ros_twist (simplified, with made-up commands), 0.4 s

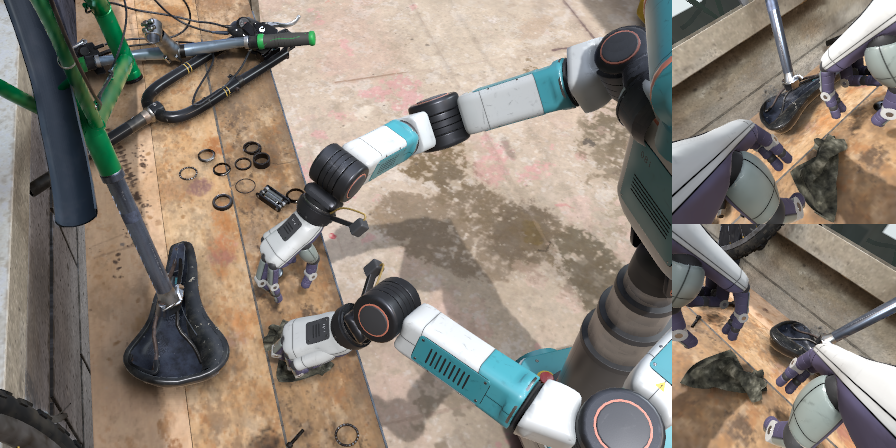R 670 -75 824, 0 15 -99, 98 21 3, 38, tips 15 21 122, 24 74 123, 6 74 123, -9 32 78, -19 32 71. L 671 56 826, 0 -16 -99, -98 21 -4, 37, tips 16 -20 121, 24 -73 123, 6 -72 122, -9 -31 78, -18 -32 70. Camera 774 650 1845, -16 -63 -76, -97 24 0

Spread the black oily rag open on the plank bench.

right_twist: {linear: {x: 0.006, y: 0.011, z: -0.009}, angular: {x: 0.09, y: -0.03, z: -0.09}}
right_gripper: {position: 0.033}
right_thumb: {thumb_x: 0.000, thumb_y: 0.005, thumb_z: 0.001}
right_index: {index_x: 0.000, index_y: -0.004, index_z: 0.000}
right_middle: {middle_x: 0.001, middle_y: -0.002, middle_z: 0.000}
right_ring: {ring_x: 0.000, ring_y: 0.000, ring_z: 0.000}
right_little: {little_x: 0.000, little_y: 0.000, little_z: 0.000}
left_twist: {linear: {x: 0.009, y: -0.005, z: -0.013}, angular: {x: 0.01, y: 0.01, z: -0.03}}
left_gripper: {position: 0.038}
left_thumb: {thumb_x: -0.002, thumb_y: -0.003, thumb_z: 0.001}
left_index: {index_x: 0.000, index_y: -0.001, index_z: 0.001}
left_middle: {middle_x: 0.000, middle_y: -0.002, middle_z: 0.001}
left_ring: {ring_x: 0.000, ring_y: 0.000, ring_z: 0.000}
left_little: {little_x: -0.002, little_y: 0.000, little_z: 0.003}
